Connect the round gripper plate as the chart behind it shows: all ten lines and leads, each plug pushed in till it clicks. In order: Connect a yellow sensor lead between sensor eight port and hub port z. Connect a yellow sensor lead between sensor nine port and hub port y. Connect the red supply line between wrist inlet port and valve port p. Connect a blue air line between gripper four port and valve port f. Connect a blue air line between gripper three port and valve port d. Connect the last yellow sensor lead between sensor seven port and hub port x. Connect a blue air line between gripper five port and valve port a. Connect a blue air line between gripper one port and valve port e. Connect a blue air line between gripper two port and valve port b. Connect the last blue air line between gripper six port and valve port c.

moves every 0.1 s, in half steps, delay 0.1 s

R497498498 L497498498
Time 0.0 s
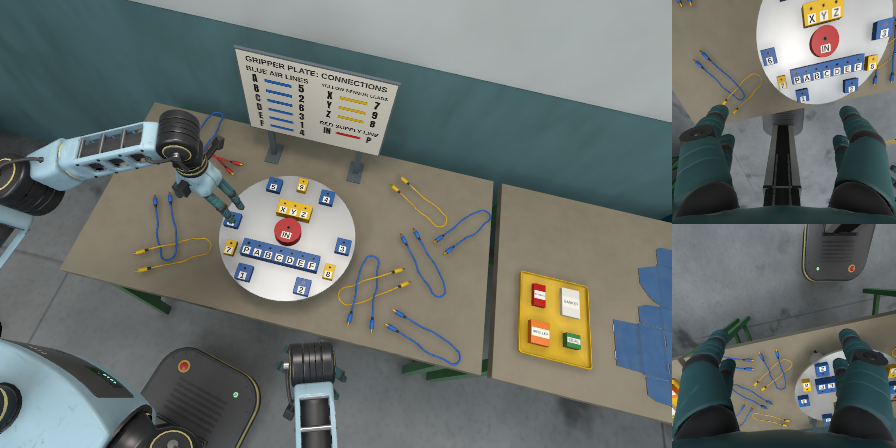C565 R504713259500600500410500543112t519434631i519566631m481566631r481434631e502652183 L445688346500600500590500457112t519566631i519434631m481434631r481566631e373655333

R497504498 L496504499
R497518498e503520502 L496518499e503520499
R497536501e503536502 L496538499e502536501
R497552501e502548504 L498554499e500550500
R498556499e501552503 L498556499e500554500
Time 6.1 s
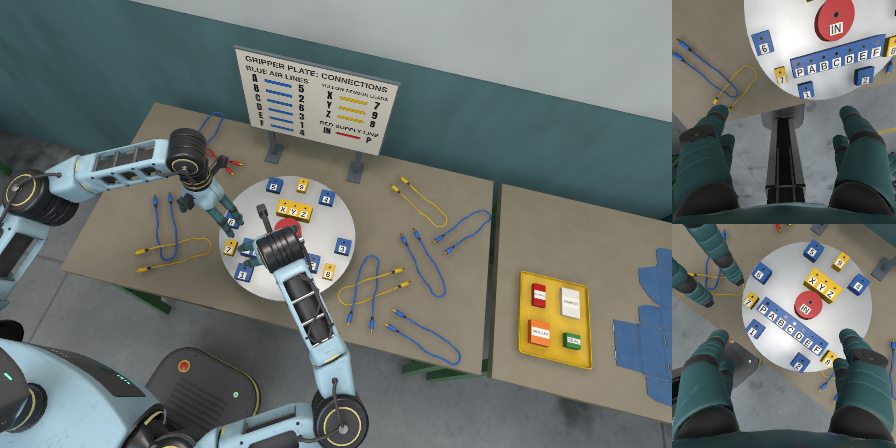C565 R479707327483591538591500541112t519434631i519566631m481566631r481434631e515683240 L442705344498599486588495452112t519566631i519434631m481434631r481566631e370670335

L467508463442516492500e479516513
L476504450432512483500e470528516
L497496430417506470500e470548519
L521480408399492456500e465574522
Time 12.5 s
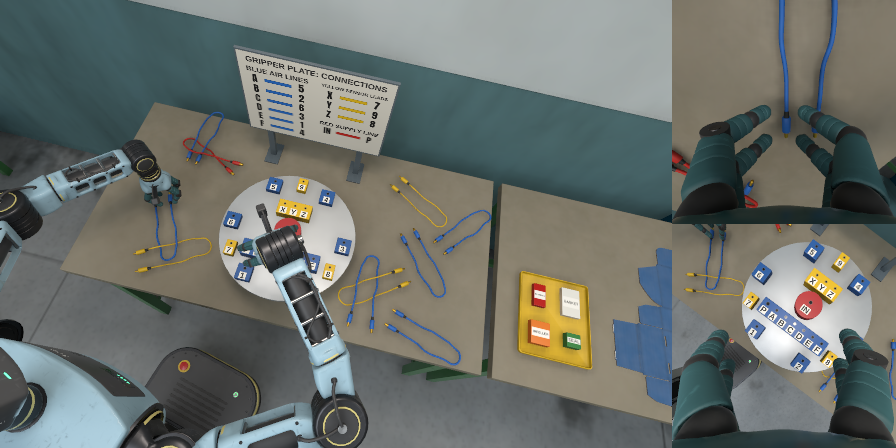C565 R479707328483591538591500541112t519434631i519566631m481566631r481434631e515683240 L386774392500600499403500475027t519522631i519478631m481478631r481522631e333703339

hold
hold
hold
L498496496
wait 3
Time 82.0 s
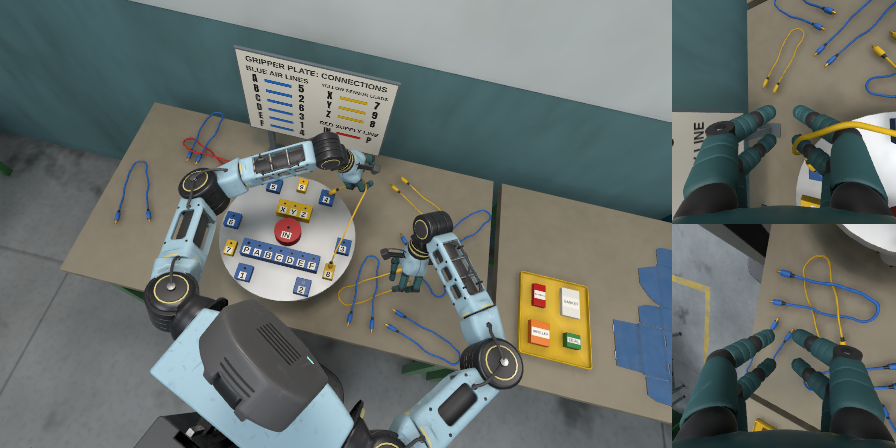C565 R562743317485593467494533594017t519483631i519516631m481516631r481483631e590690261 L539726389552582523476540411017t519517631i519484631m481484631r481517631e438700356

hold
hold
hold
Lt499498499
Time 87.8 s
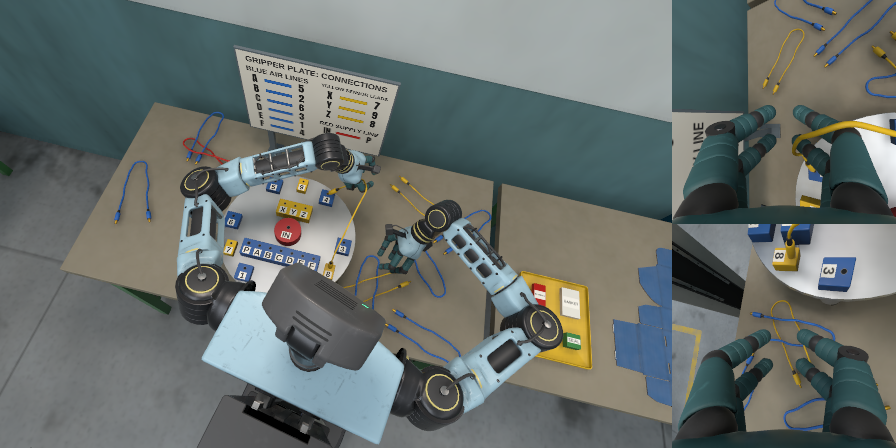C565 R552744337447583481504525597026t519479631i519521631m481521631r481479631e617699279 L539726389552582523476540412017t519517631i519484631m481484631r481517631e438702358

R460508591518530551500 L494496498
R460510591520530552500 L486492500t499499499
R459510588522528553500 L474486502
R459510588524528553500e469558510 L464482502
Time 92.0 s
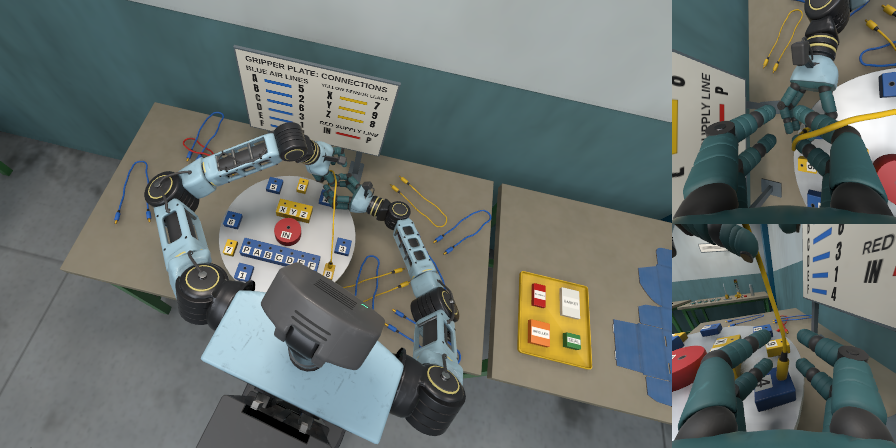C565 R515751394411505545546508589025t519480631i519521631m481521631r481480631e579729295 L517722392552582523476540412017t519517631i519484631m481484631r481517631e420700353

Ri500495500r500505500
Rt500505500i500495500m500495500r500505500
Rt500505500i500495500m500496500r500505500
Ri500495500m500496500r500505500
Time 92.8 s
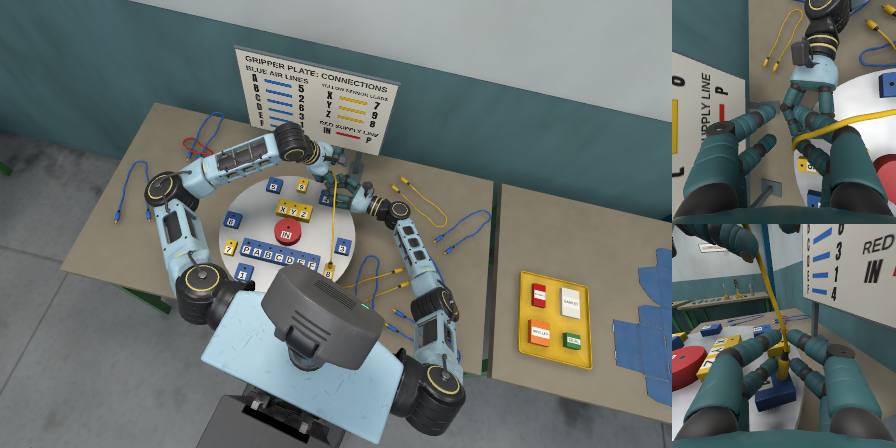C565 R515751394411505545546508589002t519492631i519510631m481514631r481485631e579729295 L517722392552582523476540412016t519517631i519484631m481484631r481517631e420700353

Rt500505500i500494500
Rt500506500i500493499
Rt500507499i500492499
Rt500507496i500489495m500492497r500508497
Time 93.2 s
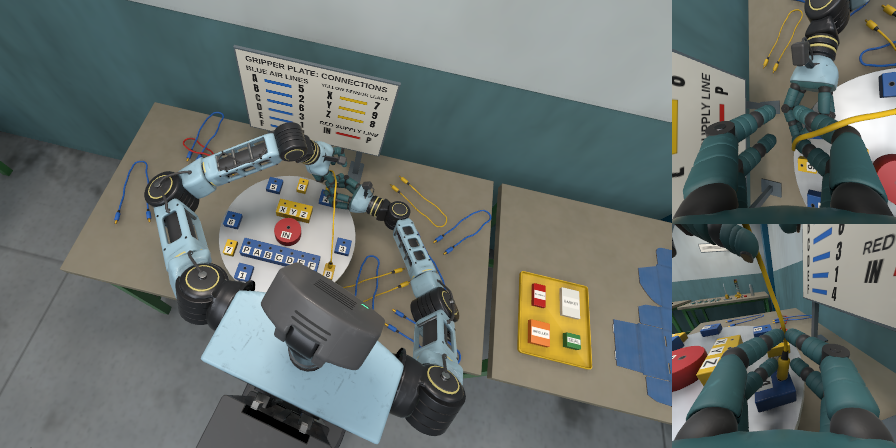C565 R515750394411505545546508589000t519494633i519509633m481515631r481486631e579729295 L517722392552582523476540412016t519517631i519484631m481484631r481517631e420700353

Rt500516491i500475486m500478490r500521491
Rt500524485i500464476m500468482r500532482
Rt500526484i500463473m500467480r500533480
hold
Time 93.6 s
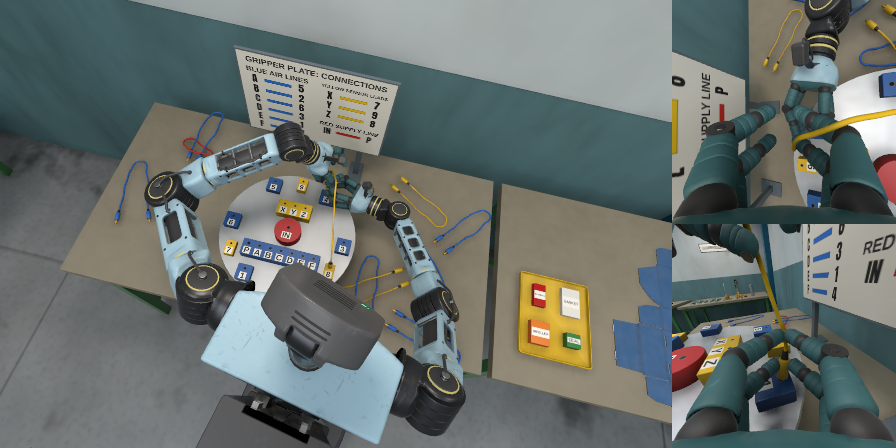C565 R515750394411505545546509589000t519494632i519507632m481511630r481488630e579729295 L517722392552582523476540412016t519517631i519484631m481484631r481517631e420700353

hold
R501488498i500464474 L501492498
R501478496 L499486497
R499466494 L496478495
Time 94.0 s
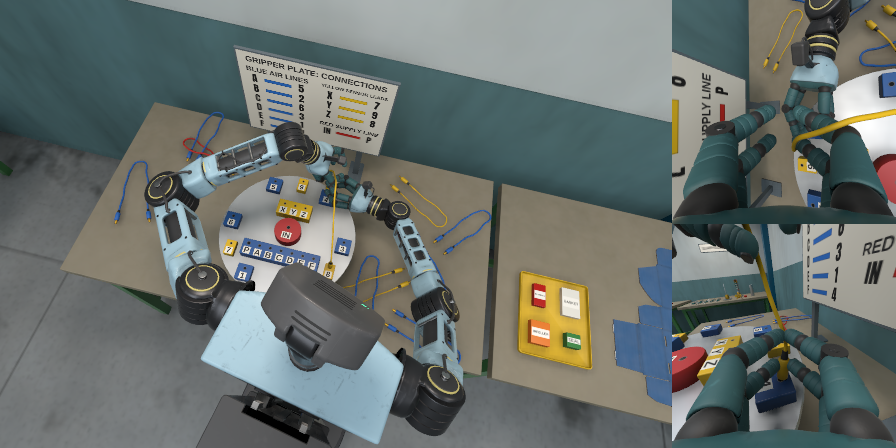C565 R515749394411505545546509589000t519494632i519507632m481511630r481488630e579729295 L517721392552582523476540412017t519517631i519484631m481484631r481517631e421700353

R495462489503498499500 L491474489
R483460479507496500500 L475470476
R470466465512494501500 L461472461
R456474451517492500500 L445480446
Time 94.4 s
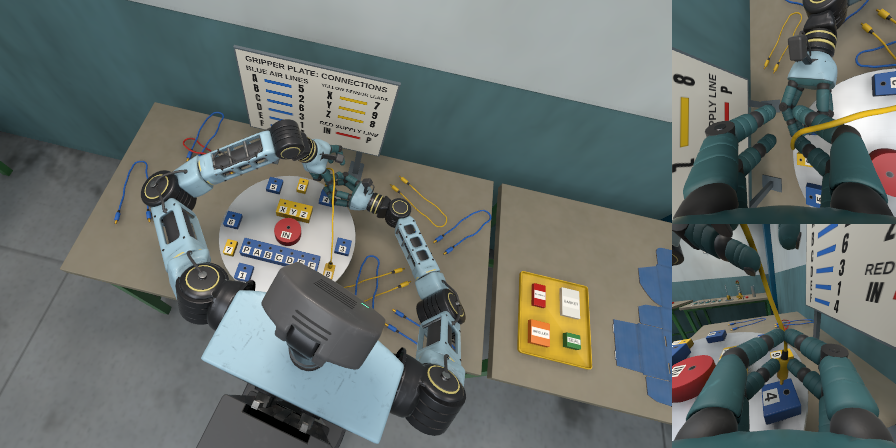C565 R512743391410504544544506590000t519494632i519507632m481511630r481488630e583729293 L514717388553582524477540412016t519516631i519484631m481484631r481517631e417698352

R447486440522490500500 L433490435t500501500
R442496436522488500500e496526478 L430500433t500501500
R445502438522488500500e492524480 L435504439
R458506452517490500500 L451508452
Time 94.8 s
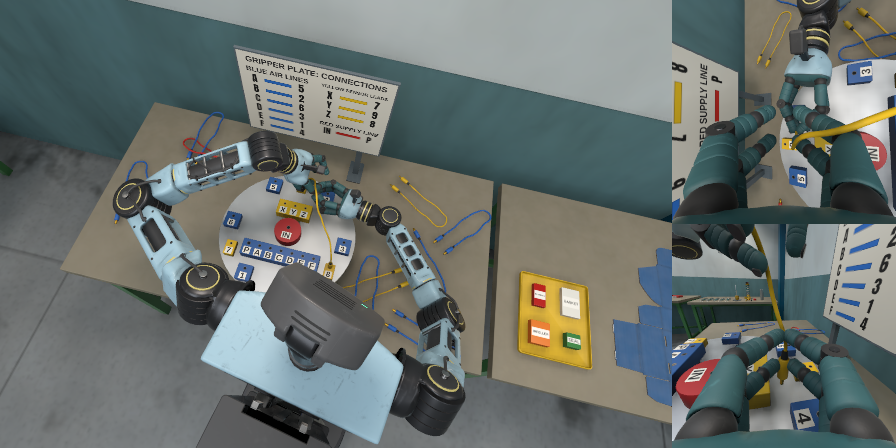C565 R503741381408500539539494592000t519494632i519507632m481511630r481488630e583734289 L502716378553582524477541412017t519517631i519484631m481484631r481517631e404695343

R474506468512494501500 L468508466
R486504481506496502500 L483506479
hold
hold
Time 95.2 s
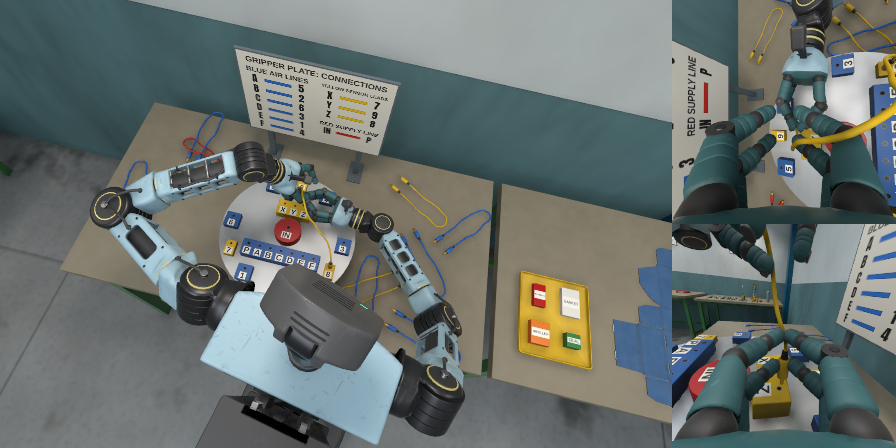C565 R499742377407497536536489593000t519494632i519507632m481511630r481488630e582736287 L497717374553582523477540411017t519517631i519484631m481484631r481517631e399692338

hold
R502506497
R501514496498500499500
R499516497
R497514498
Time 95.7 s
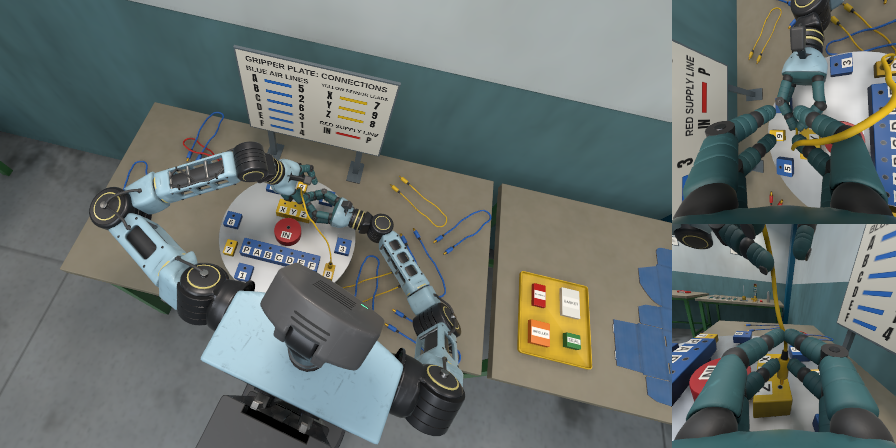C565 R499744377407498536536489593000t519494632i519507632m481511630r481488630e581736287 L497717374552582523476540411017t519517631i519484631m481484631r481517631e399692338

R494510501
R493508500
R496504499
R499504497
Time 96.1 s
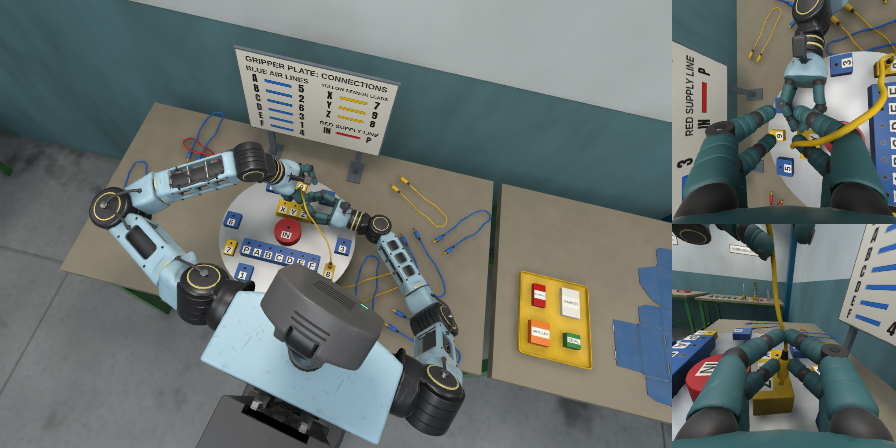C565 R498746377407498536536490593000t519494632i519507632m481511630r481488630e579737287 L497717374552582523476540411017t519517631i519484631m481484631r481517631e399692338

R502506497 Lr500499501
R502510497
R501510498
hold
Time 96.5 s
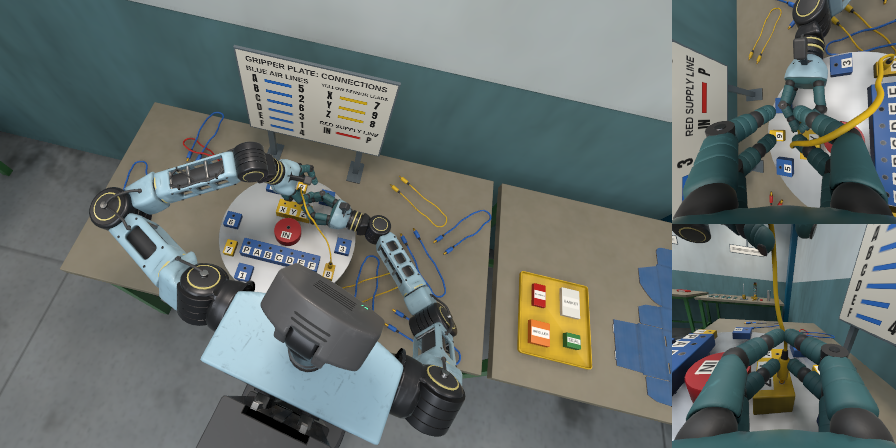C565 R498747377407498536536490593000t519494632i519507632m481511630r481488630e579737287 L497717374552582523476540411017t519517631i519484631m481484631r481517632e399692338

Lr500499499
hold
hold
R501510498
R502514497
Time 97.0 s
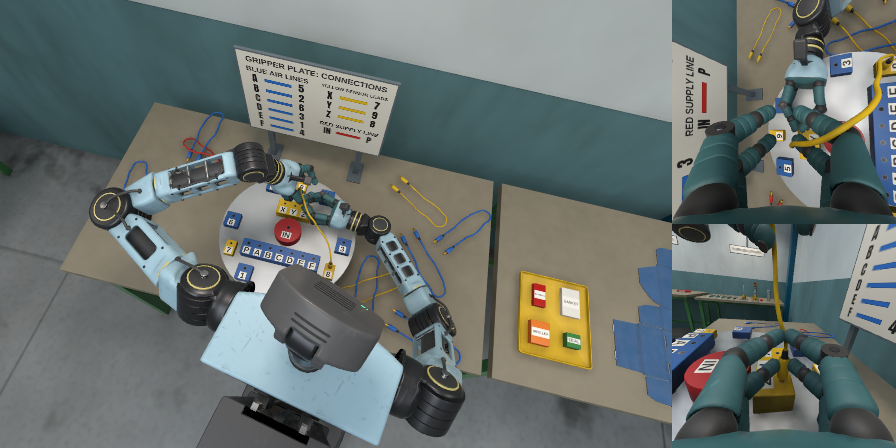C565 R498747377407497536536490593000t519494632i519507632m481511630r481488630e578737287 L497717374552582523476540411017t519517631i519484631m481484631r481517631e399692338

R502518497
R501520498
R501520498498500499500
hold
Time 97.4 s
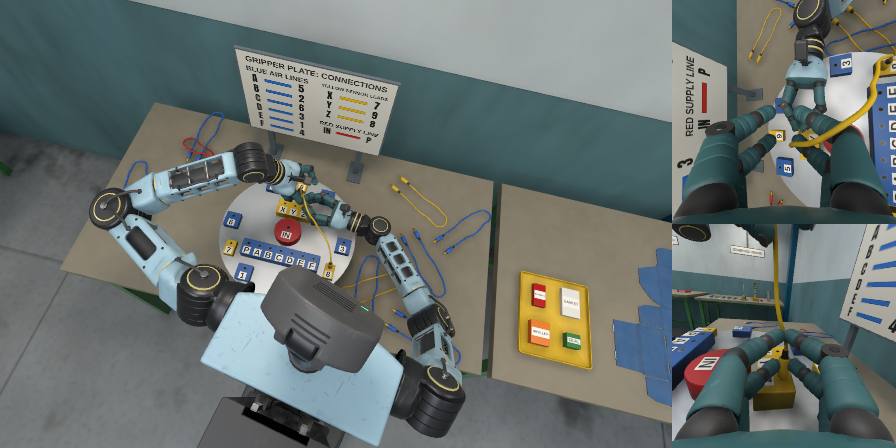C565 R498749377407497536536489593000t519494632i519507632m481511630r481489630e578738287 L498717373552582523476540411017t519517631i519484631m481484631r481517631e399692338

Lr500499499
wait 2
R501508498t500522487i500467478m500471483r500529483
R501506498t500510493i500483489m500484492r500517492
R500504500t500495498i500502497m500500499r500501499 Lr500499500
Rt500490500i500510499m500506501r500495501
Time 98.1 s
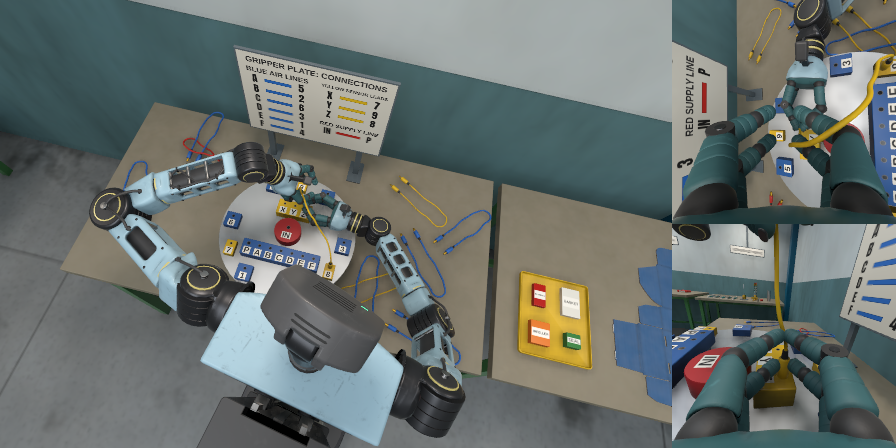C565 R498749377407497536536490593000t519492631i519508631m481512630r481488630e578738287 L497717374552582523476540411017t519517631i519484631m481484631r481517631e399692338

R499502497t500489500i500511500m500506501r500495501
R502498497m500506501r500496501
R514494490t500497500i500504500m500502500r500497500 Lr500501500
R530492484r500499500
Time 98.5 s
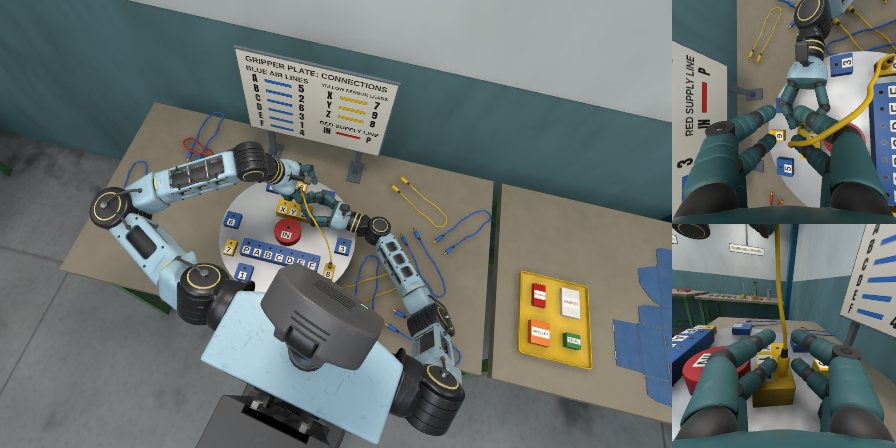C565 R498749377407498536536490593019t519482631i519517631m481517631r481483631e579738287 L497717374552582523476540411017t519517631i519484631m481484631r481516631e399692338

R546492478t500501500i500499500
R557492476r500501500e543498476
R566490475e548494472
R572488472e550492469
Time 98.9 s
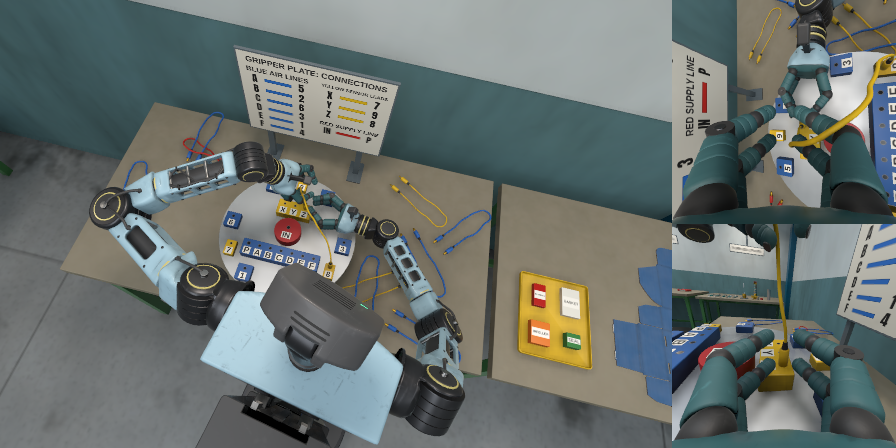C565 R506748374407498536536490593018t519483631i519517631m481517631r481483631e586738282 L497717374552582523476540411017t519517631i519484631m481484631r481517631e399692338

R576486470499500497500
R580484467498500496500
R584482465497500493500
R588482463497500491500
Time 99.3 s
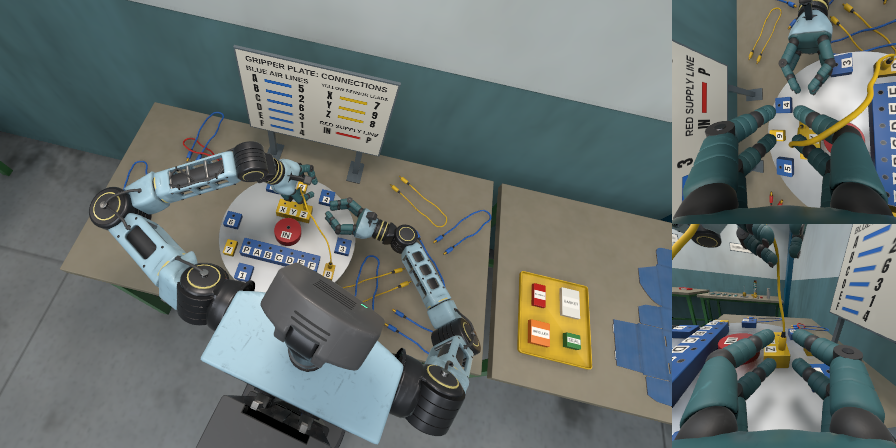C565 R520746369407500537536490593017t519483631i519517631m481517631r481483631e596735275 L497717374552582523476540411017t519517631i519484631m481484631r481517631e398692338

R589480461495498487500 L513500499
R589480461492496483500e569452467 L523504501
R589478459490492476500e567442473 L535508502
R589476459487488472500e562436479 L544512503
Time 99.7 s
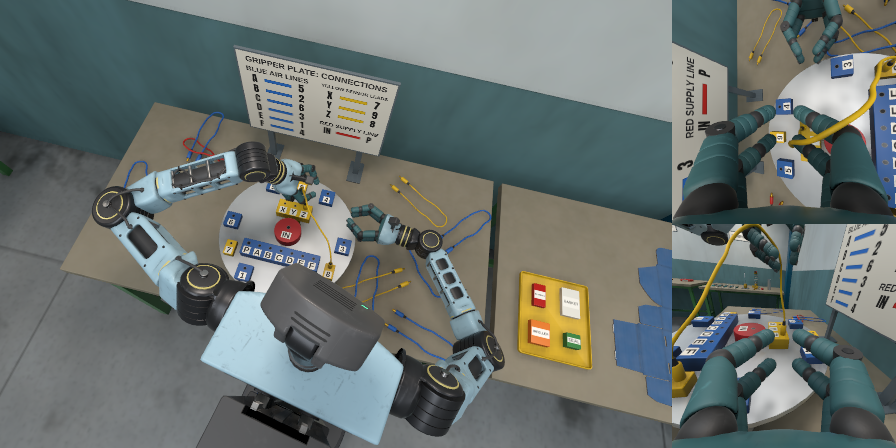C565 R535743362407510536535490593017t519483631i519517631m481517631r481483631e608728268 L500718374552582523476540411017t519517631i519484631m481484631r481517631e401694341

R585474456486484471500e553434486 L551514503
R581474456485480468500e543436493 L554516503
R575474457485478465500 L555520504
R571474456486476464500 L557522505
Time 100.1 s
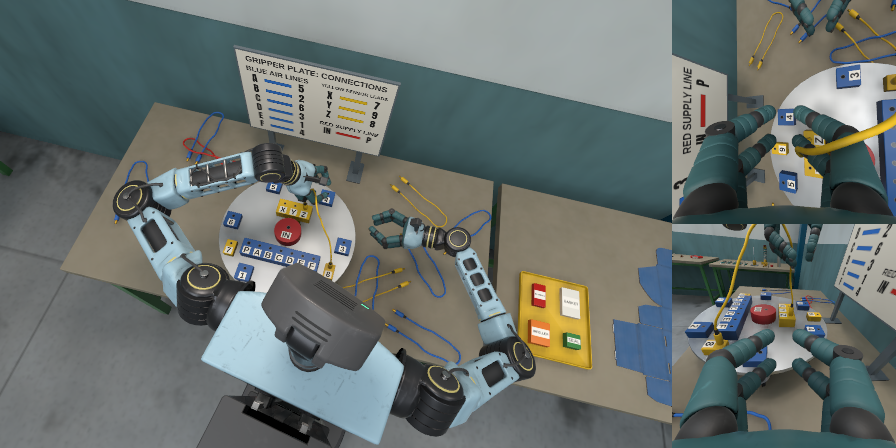C565 R550739354408530526525493597017t519483631i519517631m481517631r481483631e617717265 L509721375552582523476540411017t519517631i519484631m481484631r481517631e410698347

R567476458488476465500 L557526505e550520529
R563478461489476466500 L557528505e550516527
R557480462490476469500 L554530505
R551480464491478470500 L552530506
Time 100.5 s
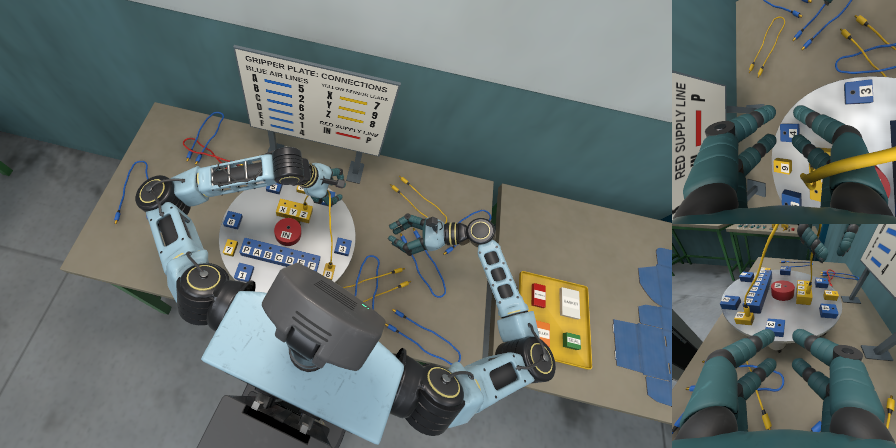C565 R562736347414550511510496599017t519483631i519517631m481517631r481483631e620709265 L519725376552582523476540411017t519517631i519484631m481484631r481517631e419702352

R544484467493480471500 L545530504
R535486473494482477500 L541528504
R522490481496488485500 L535526502
L528522502
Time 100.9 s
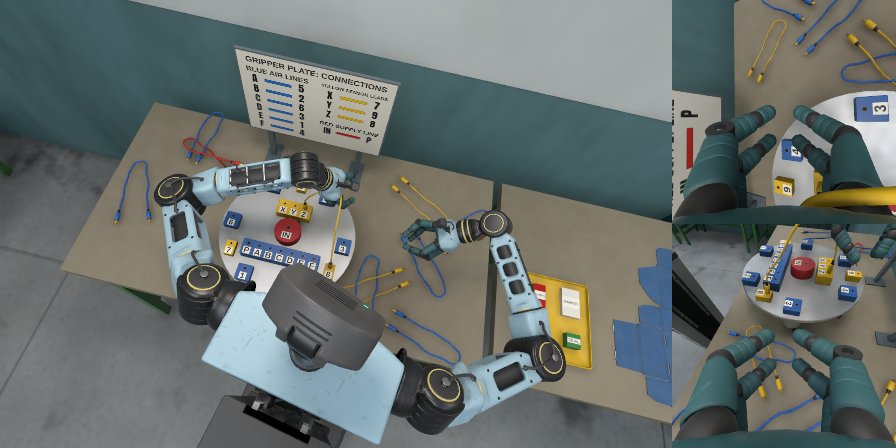C565 R570733342422563499499499600017t519483631i519517631m481517631r481483631e622704266 L527731378552582523476540411017t519517631i519484631m481484631r481517631e426705354

R502498497 L516514501
hold
hold
hold
